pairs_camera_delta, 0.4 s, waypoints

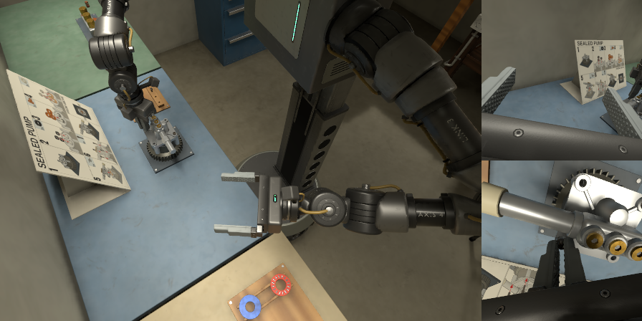R -317 -114 956, -1 54 84, 89 40 -24, 8. L -36 86 613, -100 -3 9, 8 -81 58, 110. Base. Camera 868, 1 -54 -84

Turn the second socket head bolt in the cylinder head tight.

R: position x=+1 y=+1 z=+0 rotation rx=+0.0 ry=+0.3 rz=+0.4 grip=+15 | L: position x=+0 y=+0 z=+0
